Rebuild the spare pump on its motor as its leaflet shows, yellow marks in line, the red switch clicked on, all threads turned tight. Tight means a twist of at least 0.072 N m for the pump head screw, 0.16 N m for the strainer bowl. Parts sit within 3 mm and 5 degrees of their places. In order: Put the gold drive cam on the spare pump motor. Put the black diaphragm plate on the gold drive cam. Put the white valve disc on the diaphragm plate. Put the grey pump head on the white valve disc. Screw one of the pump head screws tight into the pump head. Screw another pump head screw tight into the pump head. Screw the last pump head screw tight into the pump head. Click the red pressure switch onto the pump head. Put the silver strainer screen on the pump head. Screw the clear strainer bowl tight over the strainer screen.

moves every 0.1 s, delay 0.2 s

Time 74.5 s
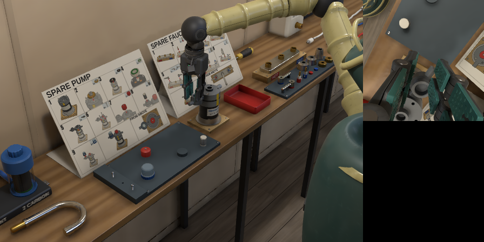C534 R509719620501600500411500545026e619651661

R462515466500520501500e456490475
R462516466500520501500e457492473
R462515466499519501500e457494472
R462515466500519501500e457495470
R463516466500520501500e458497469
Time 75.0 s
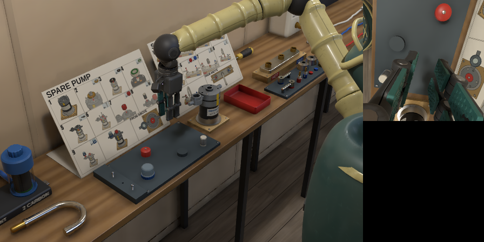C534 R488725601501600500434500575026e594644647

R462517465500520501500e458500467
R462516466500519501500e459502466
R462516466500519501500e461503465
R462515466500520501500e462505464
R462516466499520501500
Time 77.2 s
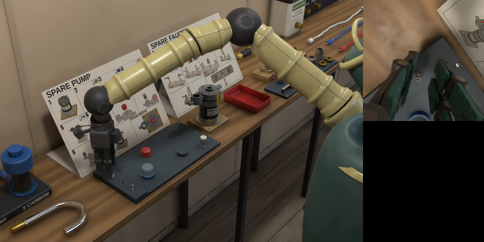C534 R439746557500600500515500599026e545651602

R501512498
R500504499
hold
hold
R500500500500500500481
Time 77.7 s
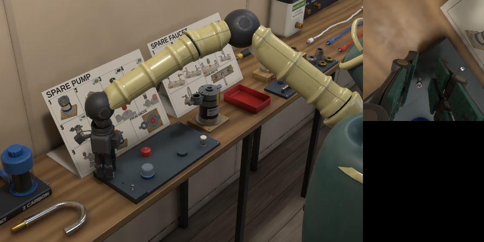C534 R440751557500600500515500599026e544652602

hold
hold
hold
hold
R500500500500500500497
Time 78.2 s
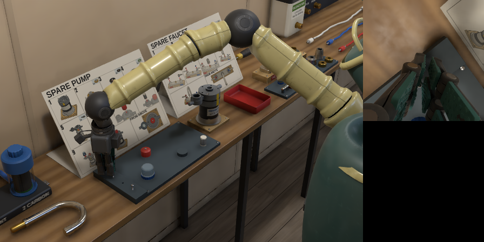C534 R440751557500600500515500599008e544652602

hold
hold
R500486500
R502473501500501500500
R510467509500506500500e516483507
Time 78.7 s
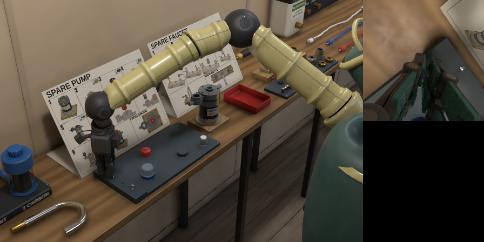C534 R440750557500600500515500599008e544652602

R520470519500511500500e524479515
R529476529500517500500e532475519
R536481534500521500500
R538484536500522500500
R539484537500523499500e541475519
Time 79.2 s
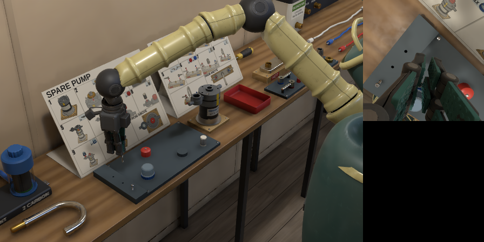C534 R449735567499600500534500594008e555642607

R539485537499523499500e541478519
R539485538500523499500e541479516
R539484537500523499500e542480513
R539484537500523499500e542481511
R538484537500523499500e541482509
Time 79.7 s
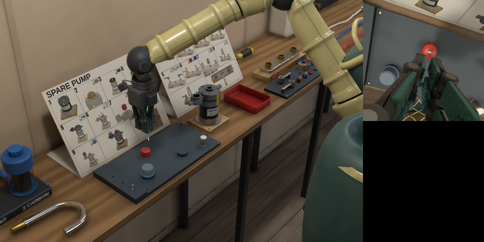C534 R468728585499600500567501574008e577628617

R538484538500523499500e542483508
R538485537500523499500e542485506
R539485537500523499500e542486505
R538484537501523499500e541488503
R538484538501523499500e541489502
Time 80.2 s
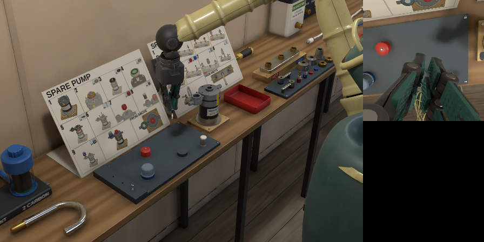C534 R491719607499600499594501535008e601619623

R539487538500523499500e540490500
R539490539500523499500e538491500
R539494539501524499500e536493499
R540496539501524499500e535494498
R540499538500524499500e532495497
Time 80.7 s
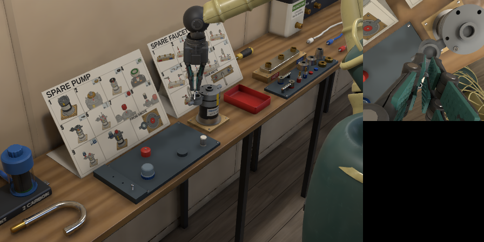C534 R510712626499600499600501497008e624613624

R538500538500523499500e529495496
R532502532501519499500e522496496
R524502524501514499500e515497497
R513501513501508499500e507498497
hold
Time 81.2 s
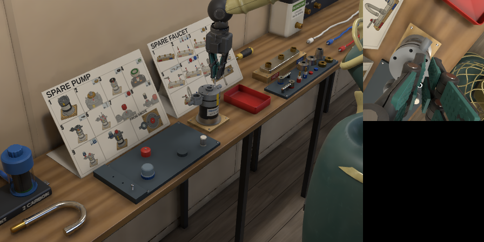C534 R532712647499600499589500454008e641611624

hold
hold
R500504501
R500509501
R500510501
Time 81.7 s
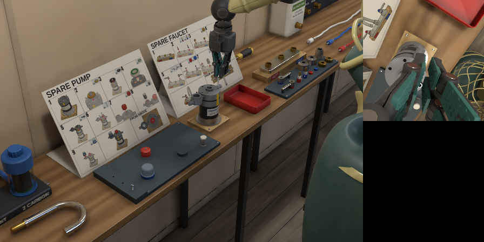C534 R534712649500600500586500450008e643611623

R500508500
R500510499
R500514499e496503505
R500513500e497503505
R500509500e498502503
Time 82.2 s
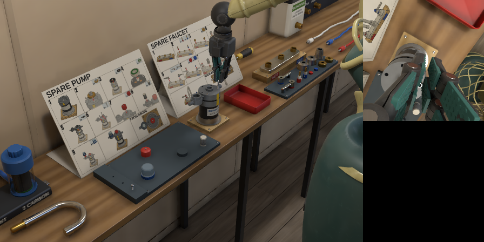C534 R534717650500600500587500450008e641611624

R500504499
hold
hold
R500502500
R500504500
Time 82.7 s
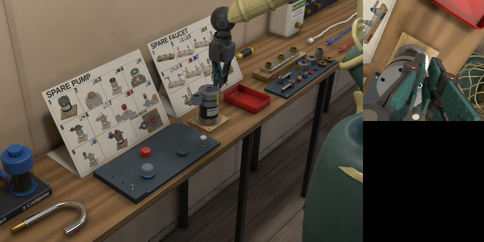C534 R534721650500600500587500450008e640612626

R500505499
R499504499
hold
R500501499500502500500
R501501498500510500500
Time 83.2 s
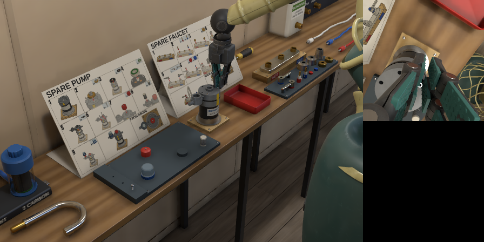C534 R534723650500600500587500450008e639613626

R502501497500518500500e495492486
R503501496500526500500
R503501495500531500500e489486474
R503500496500527499500e488487477
R502500496500520499500e490491482
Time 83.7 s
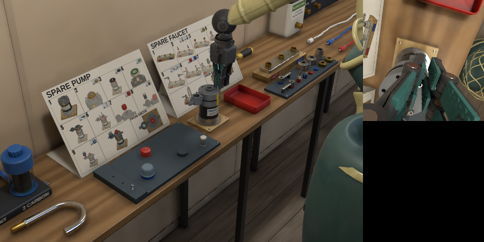C534 R535723649500600500567500426008e637609620

R501500497500511500500e494495490
R500501498500504500500
R500500499
hold
R500500500500500500505
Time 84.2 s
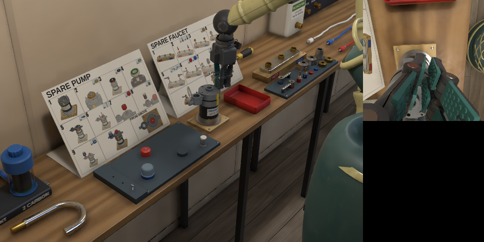C534 R535723648500600500546500411008e633605612

R501500503
R500501507
R494500503
R488500497
R491500492501500500500e494499496
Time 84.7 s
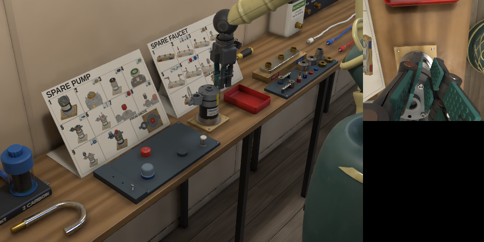C534 R536723649500600499547500411014e633605613

R499500490
R510500496
R514499503
R509499507
R500499509
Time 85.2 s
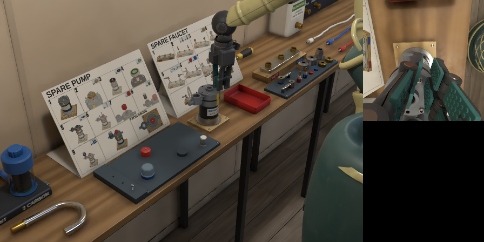C534 R535724647499600501547501411014e632605611

R490500504
R486501496e489502502
R491500492
R500500491
R510500495
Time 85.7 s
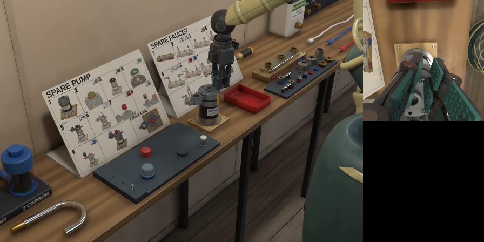C534 R533723648500600500547499412013e631606613

R513499503
R509499508
R500499509
R490500503e493504506
R486501496
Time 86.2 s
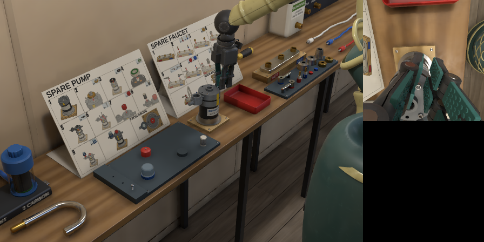C534 R537723649500600500546501411013e634605612

R491501492
R500500491
R509499495
R514499503
R509500507
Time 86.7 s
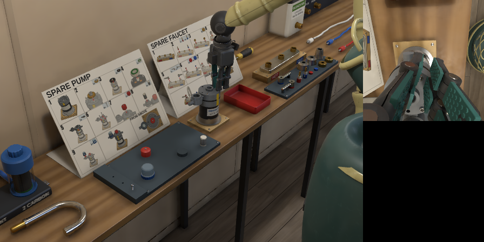C534 R534724646500600500547500412013e631605612

R499500509e499505509
R490500504e492504507
R486501496
R491500492
R500500491
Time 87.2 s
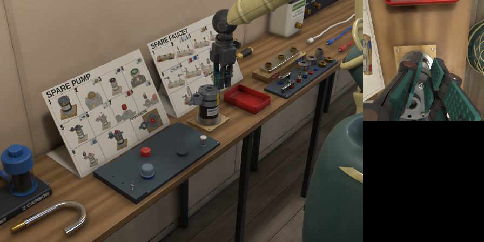C534 R535724649500600500547499412014e633606614

R510500496
R514499503
R509500507
R499501508e499505509
R490500503
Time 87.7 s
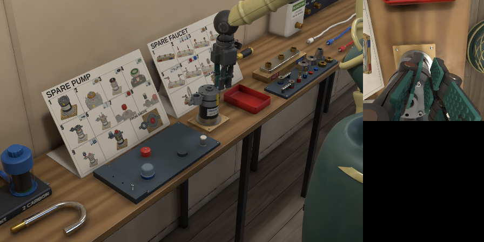C534 R536723648499600501546501411014e634604611

R487500497
R491499492
R499499490
R509500496
R514500503
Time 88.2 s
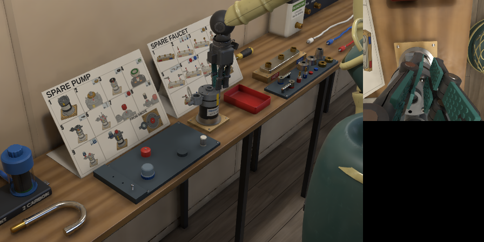C534 R533724647500600500547500412013e631605612

R509500508
R500500509e499504509
R490500503e492504507
R486501496
R491500492
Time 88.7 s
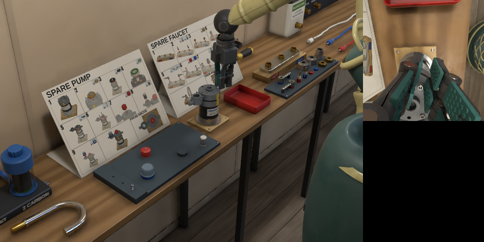C534 R536724649500600500547500412014e634605613

R500500491
R510500496
R514499503
R509500507
R500500509
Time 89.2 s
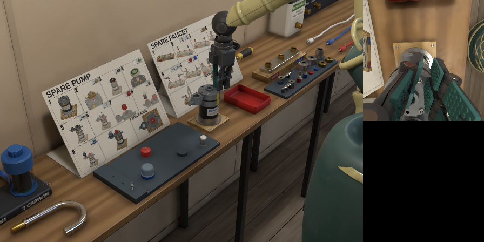C534 R535724647499600501547501411014e632605611

R490500504e492504507
R486500496
R491500492
R500500491
R509500496
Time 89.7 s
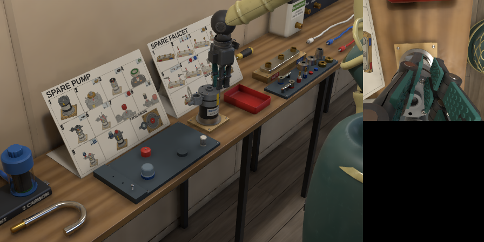C534 R534724648500600500547500412014e631606613

R514500503
R509500507
R500500509e499505508
R490500504e492504506
R486500496e489502501
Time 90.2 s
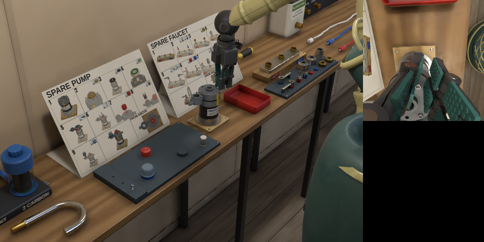C534 R537724649499600500546501411013e634605612

R491500492
R500500491
R510500496
R513500503
R509500507
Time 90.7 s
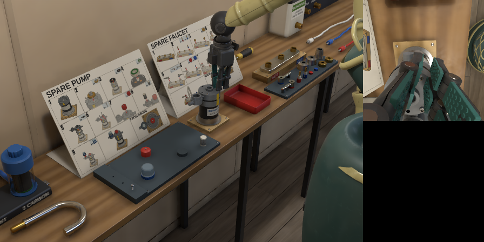C534 R534724646500600500547500412013e631605612

R500500509
R490500504
R486500496e489502502
R491500492
R500500491
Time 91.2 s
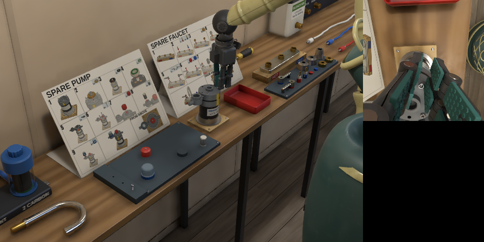C534 R535724649500600500547499412014e632606613

R509500495
R513500503
R509500508
R500500509
R490500503
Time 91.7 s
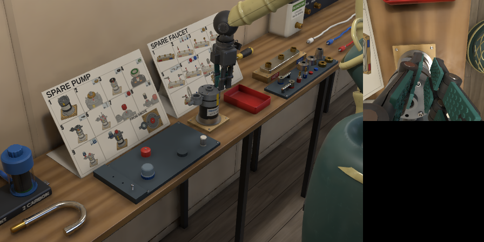C534 R536724648500600500546501411013e633605612

R486500496e489502502
R490500492
R500500491
R510500495
R514500502
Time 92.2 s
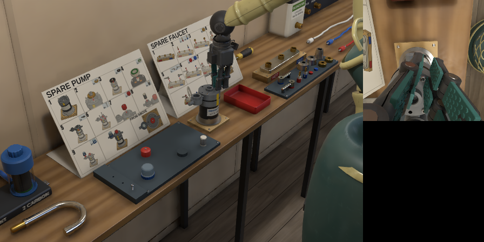C534 R533724647500600500547500412013e631605613

R512500502
hold
hold
hold
R498500502
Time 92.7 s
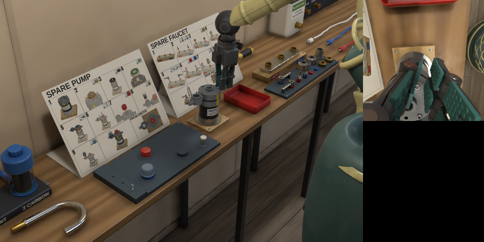C534 R537724648499600501546501411014e634604612

R495500507e495506509
R489500503e492505507
R487501497
R491500492
R500500490
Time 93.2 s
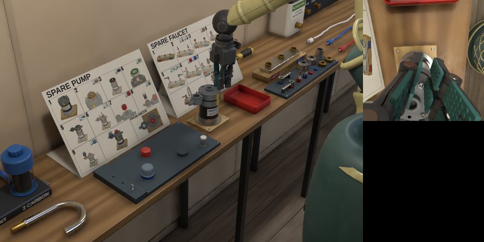C534 R535724649500600500547500412014e633606613

R510500496
R514500503
R509500507
R500500509e499505510
R490500504
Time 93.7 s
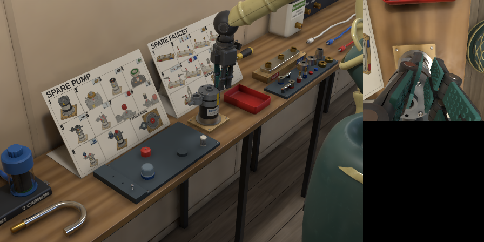C534 R536724648499600501546501411014e633605611

R486501496
R490500492
R499500490
R510500496
R514500503500498500500
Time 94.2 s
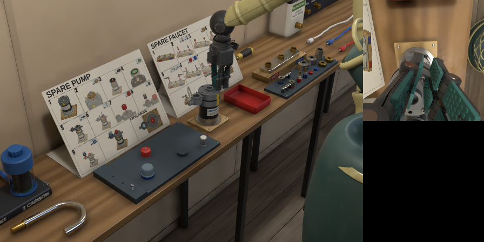C534 R533724647500600500547500412013e631605613

R507500505500488500500e512507515
R497499505500476499500e510514526
R493499505499463499500e511520535
R492500505499455500500e514524540
R494501504500459500500e513522534
